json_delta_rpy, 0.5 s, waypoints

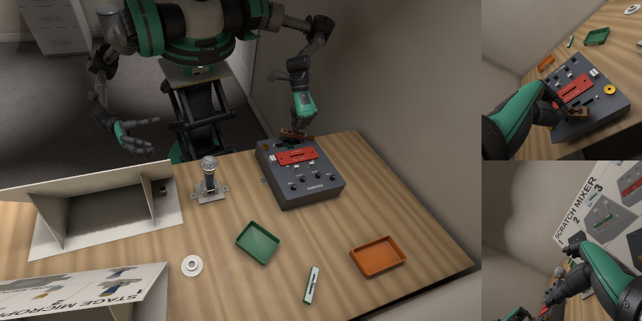R 393 -299 213, 45 88 16, 89 -46 0, 96, tips 15 -12 123, 21 106 124, 4 106 125, -13 107 122, -28 104 102. L 500 175 142, 2 0 -100, -99 17 -2, 0, tips 13 -41 124, 18 -53 126, 7 -45 63, -10 -43 56, -22 -42 51. Base. Camera 983 -368 744, -54 36 -76, 48 88 8

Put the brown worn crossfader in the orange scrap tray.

{"right": {"position": {"x": -0.2, "y": 0.1, "z": 0.1}}, "left": {"position": {"x": -29.6, "y": 104.8, "z": 20.1}, "rotation": {"roll": 1.0, "pitch": -5.6, "yaw": 9.8}, "thumb": {"thumb_x": 4.7, "thumb_y": -13.4, "thumb_z": -5.1}, "index": {"index_x": 0.1, "index_y": 13.7, "index_z": -5.8}, "middle": {"middle_x": 0.0, "middle_y": 0.0, "middle_z": -0.1}, "ring": {"ring_x": -0.1, "ring_y": -0.2, "ring_z": -0.1}, "little": {"little_x": 0.7, "little_y": 0.8, "little_z": 0.7}}, "base": {"forward": 0.1, "left": 0.0, "turn_left": 0.0}}
